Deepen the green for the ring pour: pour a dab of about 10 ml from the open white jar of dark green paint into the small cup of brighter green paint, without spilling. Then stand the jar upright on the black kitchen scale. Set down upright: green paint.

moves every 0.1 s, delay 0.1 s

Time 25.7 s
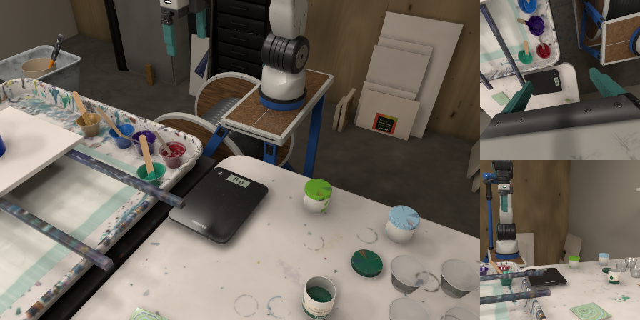C539 R470598476500600500548500587110

hold
R503502496500499500500
R507506490501497501500
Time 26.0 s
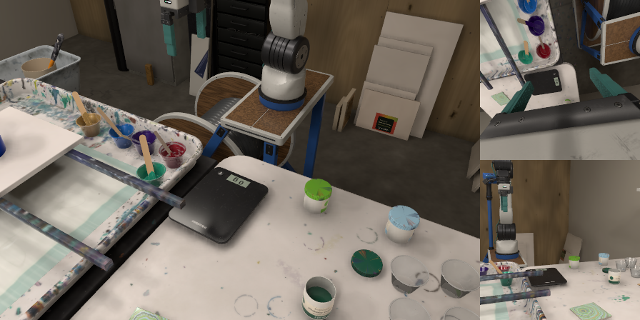C539 R470599475500600500548500588110

R512511481502494503500
R518516471502491504497
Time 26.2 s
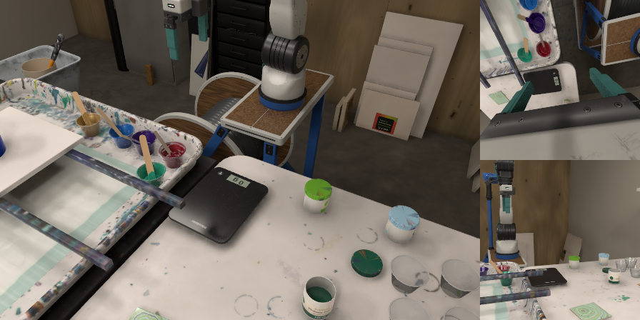C539 R473601471498600501544500590110

R523519464502489505500
R525521461502488506496
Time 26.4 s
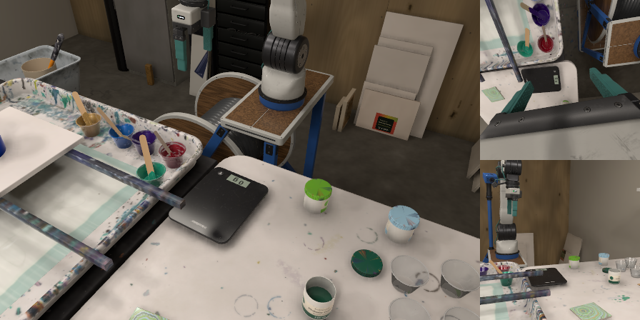C539 R478605463494600503536500593110

R525521460502487506500
R525521460501487506500
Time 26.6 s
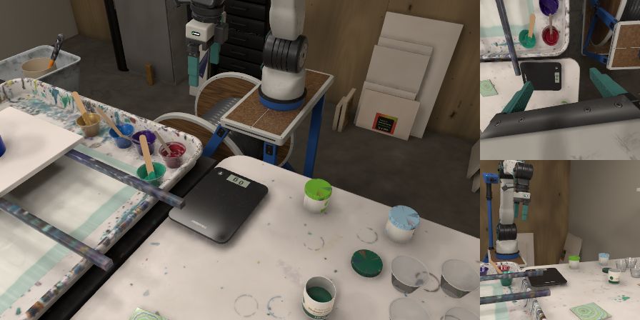C539 R482609456490599504529500596106

R526521460501488506500
R526521460501488506497
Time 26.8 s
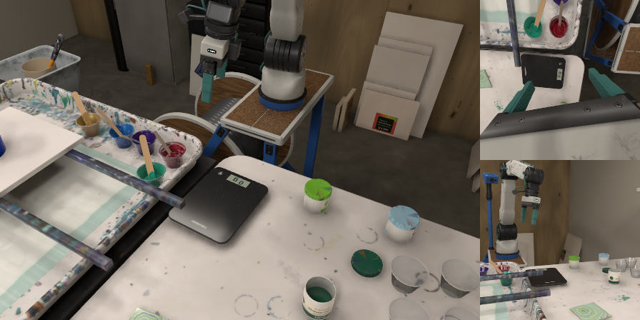C539 R488614448484599503520500598106

R525522459500487506500
R525521459499487506500
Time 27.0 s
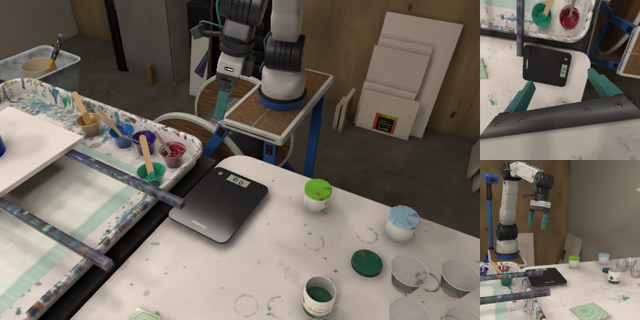C539 R494618438479598503510499599103

R525521459500488506500
R526521459500488506500
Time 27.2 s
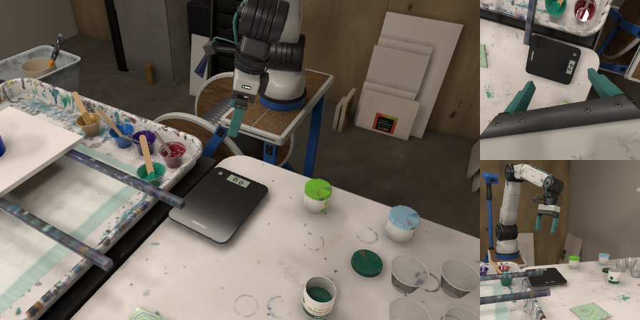C539 R500623429475597500500500600103

R526521459499487506500
R525521459498487506496
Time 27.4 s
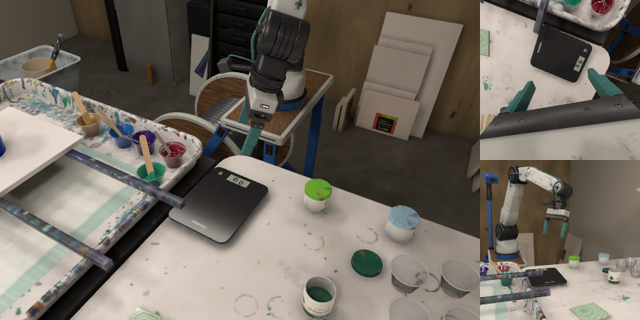C539 R506628420470595498491499600103

R525521458498487506500
R526521458498488505495
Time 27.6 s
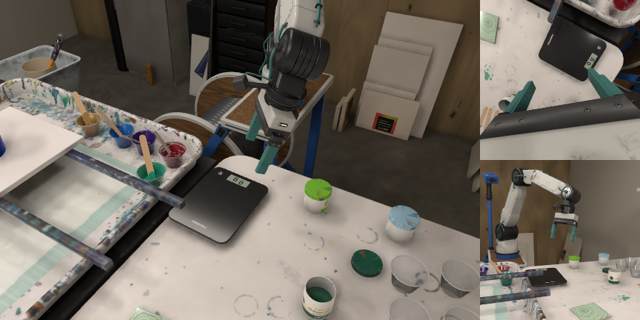C539 R513634408465593493478500598103

R526521458498488505500
R525521458498487506500
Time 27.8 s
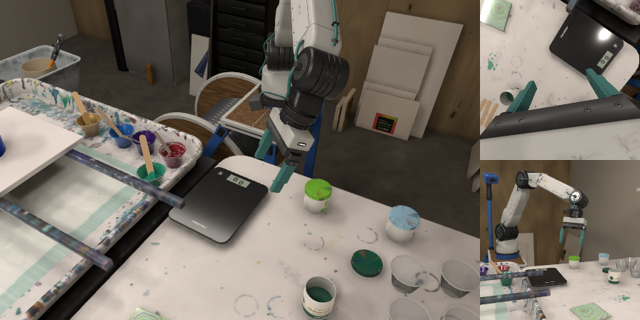C539 R517637401463592489472500596098

R526520458497487506500
R526520458496487506497
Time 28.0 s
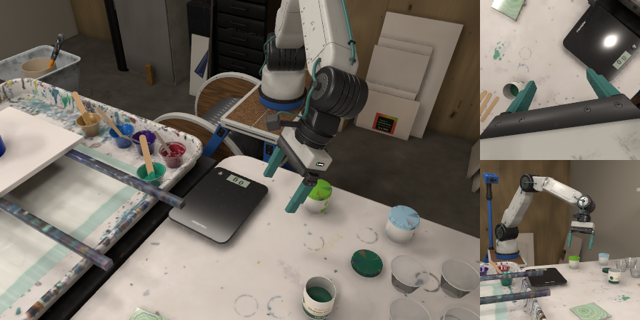C539 R525643389459590483460499592098

R526521458496488506500
R526521458497488505500
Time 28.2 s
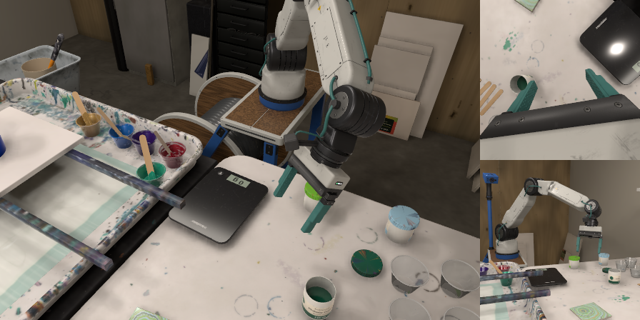C539 R531648380457587477451500587095

R525520459497488505500
R524518461496488505500
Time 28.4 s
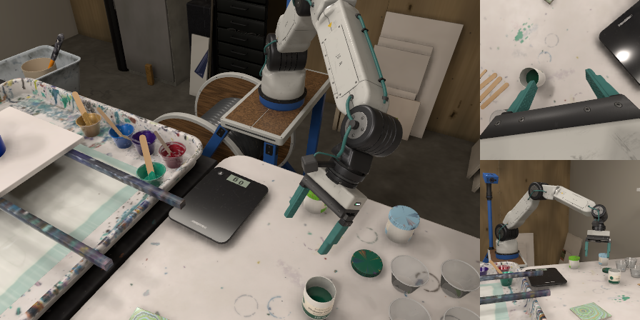C539 R537653371456585471444499583095

R520515468496490503500
R513510478497493502500
